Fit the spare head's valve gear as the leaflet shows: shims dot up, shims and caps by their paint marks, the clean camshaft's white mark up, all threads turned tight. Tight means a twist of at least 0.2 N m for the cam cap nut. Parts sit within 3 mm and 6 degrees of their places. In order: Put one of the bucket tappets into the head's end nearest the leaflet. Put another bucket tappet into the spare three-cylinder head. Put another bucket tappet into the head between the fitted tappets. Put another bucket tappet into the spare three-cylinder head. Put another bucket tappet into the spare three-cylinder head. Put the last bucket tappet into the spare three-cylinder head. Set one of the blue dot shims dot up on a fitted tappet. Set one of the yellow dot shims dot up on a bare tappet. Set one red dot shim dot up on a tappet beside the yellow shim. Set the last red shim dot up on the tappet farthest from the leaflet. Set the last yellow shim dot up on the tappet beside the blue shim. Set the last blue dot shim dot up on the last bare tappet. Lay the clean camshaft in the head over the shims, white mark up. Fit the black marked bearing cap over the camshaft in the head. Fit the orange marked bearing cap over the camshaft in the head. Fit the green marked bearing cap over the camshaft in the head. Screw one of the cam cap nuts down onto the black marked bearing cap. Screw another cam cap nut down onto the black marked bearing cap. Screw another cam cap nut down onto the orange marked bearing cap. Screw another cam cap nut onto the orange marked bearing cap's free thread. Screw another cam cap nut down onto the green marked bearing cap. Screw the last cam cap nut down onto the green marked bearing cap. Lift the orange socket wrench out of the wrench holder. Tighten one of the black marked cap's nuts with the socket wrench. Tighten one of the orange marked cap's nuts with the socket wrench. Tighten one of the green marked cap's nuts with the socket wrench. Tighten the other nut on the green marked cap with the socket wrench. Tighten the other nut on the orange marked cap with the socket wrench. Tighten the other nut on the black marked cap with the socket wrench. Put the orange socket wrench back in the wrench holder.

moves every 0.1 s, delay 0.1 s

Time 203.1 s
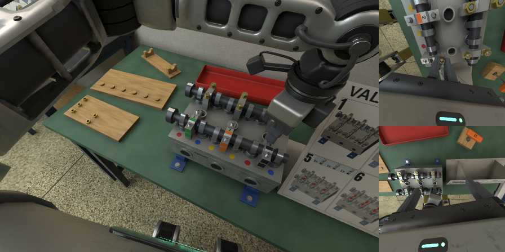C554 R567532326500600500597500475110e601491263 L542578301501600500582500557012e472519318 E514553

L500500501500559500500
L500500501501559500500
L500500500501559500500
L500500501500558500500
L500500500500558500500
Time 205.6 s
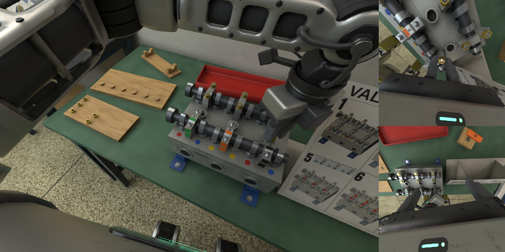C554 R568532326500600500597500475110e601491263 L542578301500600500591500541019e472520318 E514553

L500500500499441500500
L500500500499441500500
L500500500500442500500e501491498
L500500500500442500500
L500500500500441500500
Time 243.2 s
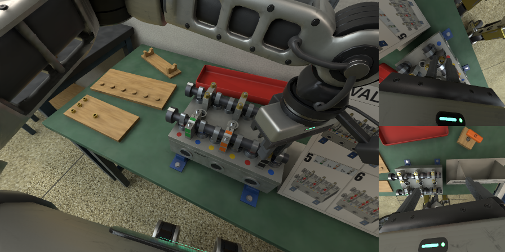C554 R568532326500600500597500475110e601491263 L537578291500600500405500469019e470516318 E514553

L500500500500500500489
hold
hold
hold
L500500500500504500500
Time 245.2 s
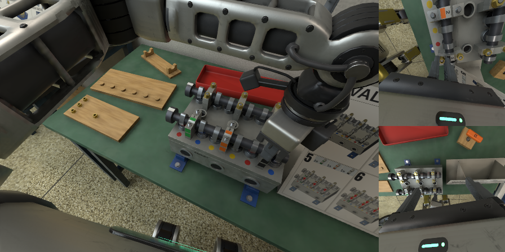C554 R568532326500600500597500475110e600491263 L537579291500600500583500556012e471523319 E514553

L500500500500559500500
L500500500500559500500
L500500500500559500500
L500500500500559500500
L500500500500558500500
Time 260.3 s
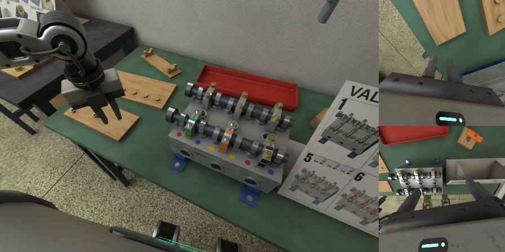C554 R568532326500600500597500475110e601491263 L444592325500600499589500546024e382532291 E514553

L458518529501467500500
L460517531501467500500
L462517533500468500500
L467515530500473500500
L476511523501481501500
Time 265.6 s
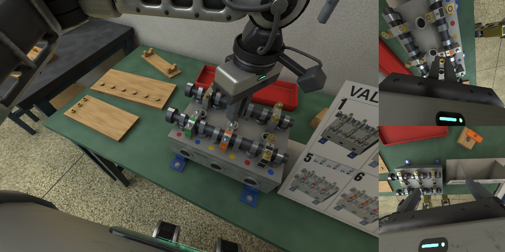C554 R567532326500600500597500475110e601491263 L522574311499600500417499444012e451519323 E514553

hold
L500500500
hold
L500501500
L500503500
L500505500
L500505500
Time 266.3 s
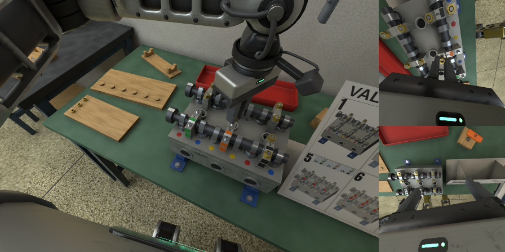C554 R568532326500600500597500475110e601491263 L522575311500600500417500444012e451520324 E514553

L500505500
L500505500
L500505500
L500504500
hold
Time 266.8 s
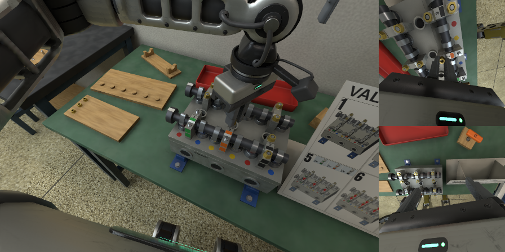C554 R568532326500600500597500475110e601491263 L522578311500600500417500445012e451522324 E514553

L500501500
hold
hold
L500500500500524500500
L500500500500549500500
L500500500500558500500
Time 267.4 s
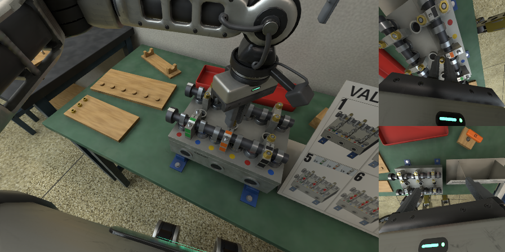C554 R568532326500600500597500475110e601491263 L522578311500600500406500466012e451522324 E514553

L500500500500559500500
L500500500500559500500
L500500500500559500500
L500500500500559500500
L500500500500560500500
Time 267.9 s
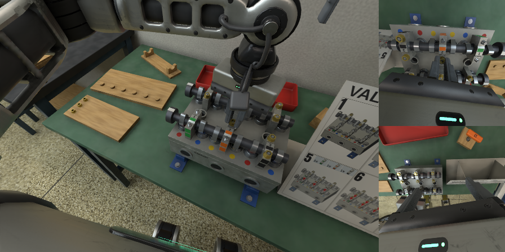C554 R567532326500600500597500475110e601491263 L522578311500600500427500568012e451524324 E514553

L500500500500560500500
L500500500501559500500
L500500500500559500500
L500500500500559500500
L500500500500559500500
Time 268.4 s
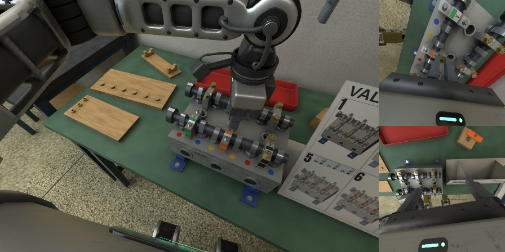C554 R567532326500600500597500475110e601491263 L522578311500600500527500596012e451526324 E514553

L500500500500560500500
L500500500500560500500e499497500
L500500500500559500500
L500500500500559500500
L500500500500560500500
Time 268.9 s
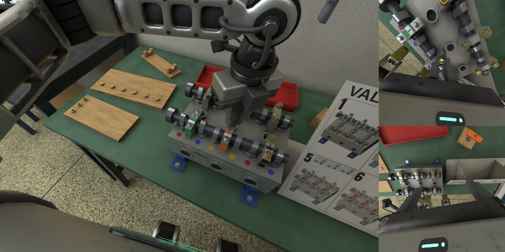C554 R568532326500600500597500475110e601491263 L522578311500600500598500519012e451526324 E514553

L500500500500560500500
L500500500500559500500
L500500500500559500500
L500500500500559500500
L500500500500559500500
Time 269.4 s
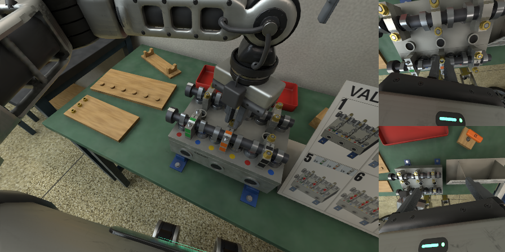C554 R568532326500600500597500475110e601491263 L522578311500600500561500421012e451527324 E514553

L500500500500555500500
L501500500500535500500
L501500500500514500510
L500500500500503500507
hold
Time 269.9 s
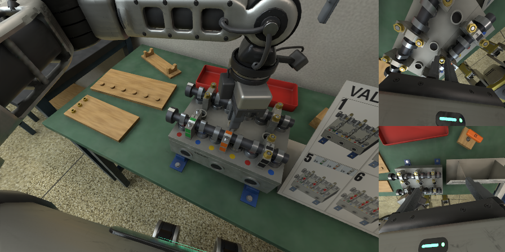C554 R568532326500600500597500475110e601491263 L522578311500600500501500400022e452528324 E514553

L500500500
L500500500500496500500
L500500500500475500500
L500500500500453500500
L500500500500444500500
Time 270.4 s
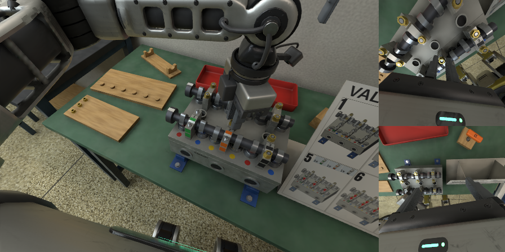C554 R567532326500600500597500475110e601491263 L522578311500600500526500403019e452528324 E514553

L500500500500442500500
L500500500500441500500
L500500500500441500500
L500500500500441500500
L500500500500441500500
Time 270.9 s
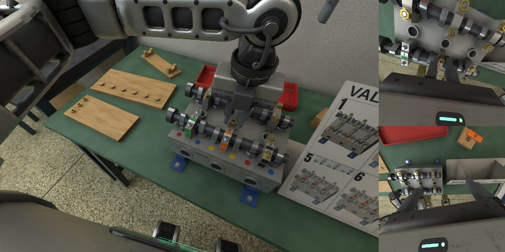C554 R568532326500600500597500475110e601491263 L522578311500600500597500477019e452527324 E514553

L500500500500441500500e499496500
L500500500500442500500
L500500500500442499500
L500500500500441500500
L500500500500441500500
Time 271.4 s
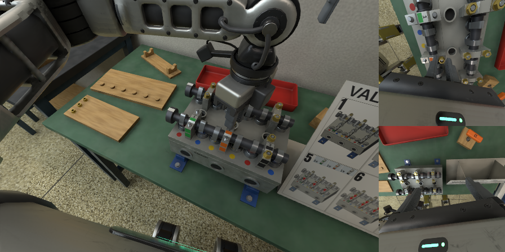C554 R567532326500600500597500475110e601491263 L522578311500600500565500576019e451526324 E514553

L500500500500441500500
L500500500500441500500
L500500500500441500500
L500500500500442500500
L500500500500442500500e499495500
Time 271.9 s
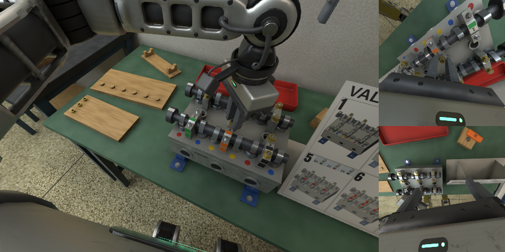C554 R568532326500600500597500475110e601491263 L522578311500600500463500593019e451525324 E514553

L500500500500441500500
L500500500500441500500
L500500500500441500500
L500500500500441500500
L500500500500442500500
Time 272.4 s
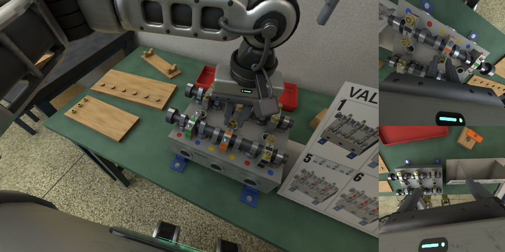C554 R568533326500600500597500475110e601491263 L522579311500600500400500510019e451524324 E514553

L500500500500446500500
L500500500500465500500
hold
L500500500500498500500
hold
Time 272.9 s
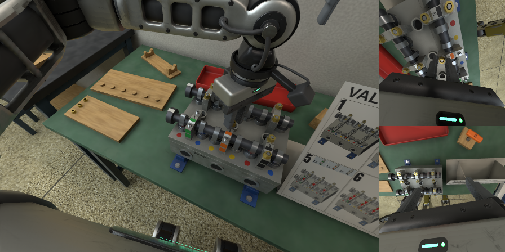C554 R568533326500600500597500475110e601491263 L522579311500600500414500449019e451523324 E514553

hold
L500500500500500500489
hold
hold
hold
L500500500500505500500
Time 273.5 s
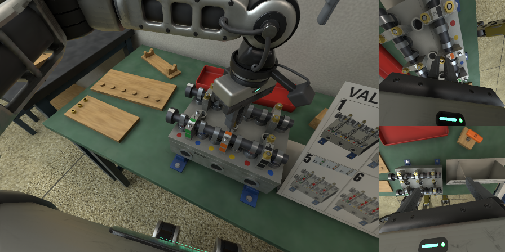C554 R568533326500600500597500475110e601491263 L522579311500600500414500448012e451523324 E514553

L500500500500525500500
L500500500500546500500
L500500500500556500500
L500500500500558500500
L500500500500559500500
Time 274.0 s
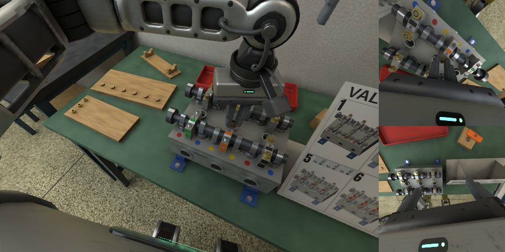C554 R567533326500600500597500475110e601491263 L522579311500600500401500513012e451524324 E514553

L500500500500559500500
L500500500500559500500
L500500500500558500500
L500500500500558500500
L500500500500559500500
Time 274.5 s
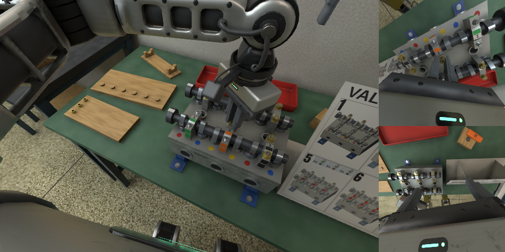C554 R567533326500600500597500475110e601491263 L522579311500600500466500594012e451526324 E514553

L500500500500559500500
L500500500500559500500
L500500500501559500500
L500500500501559500500
L500500500500559500500
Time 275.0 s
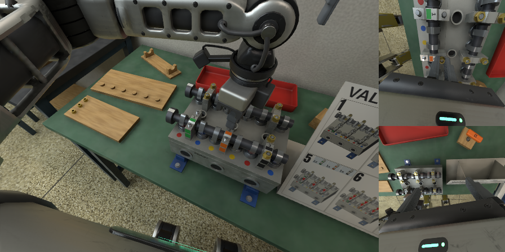C554 R568533326500600500597500475110e601491263 L522579311500600500568500573012e451527324 E514553

L500500500500559500500
L500500500500558500500
L500500500500558500500
L500500500500559500500
L500500500500559500500
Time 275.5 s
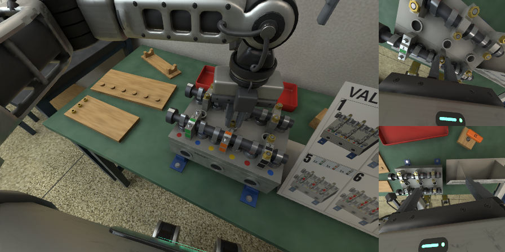C554 R568533326500600500597500475110e601491263 L522579311500600500597500474012e451528324 E514553

L500500500500559500500
L500500500500559500500
L500500500501559500500
L500500500501555500500
L500500500500534500500
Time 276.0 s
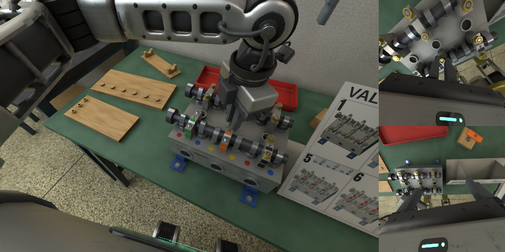C554 R568533326500600500597500475110e601491263 L522579311500600500522500402012e451529324 E514553

L500500500500513500510
L500500500500502500507
hold
hold
L500500500500496500500
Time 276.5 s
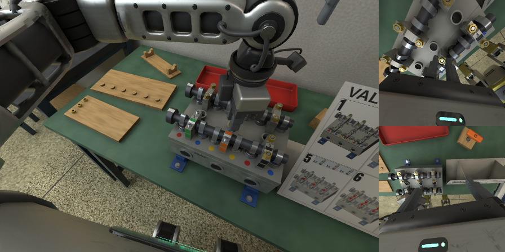C554 R568533326500600500597500475110e601491263 L522579311500600500501500400019e451529324 E514553

L500500500500476500500
L500500500500454500500
L500500500500444500500
Re499500500 L500500500500442500500e501495500
L500500500500441500500
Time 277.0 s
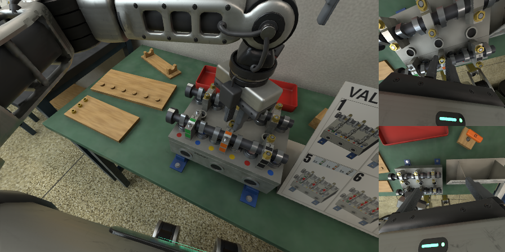C554 R568533326500600500597500475110e601491263 L522579311500600500563500422019e451529324 E514553

L500500500500441500500
L501499500499441500500
L501500500499441500500
L500500500500441500500
L500500500501441500500
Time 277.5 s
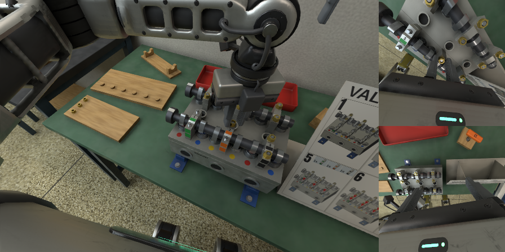C554 R568533326500600500597500475110e601491263 L522579311500600499598500521019e451527324 E514553

L500500500500441500500
L500500500500442499500
L500500500500442500500
L500500500500441500500
L500500500500441500500
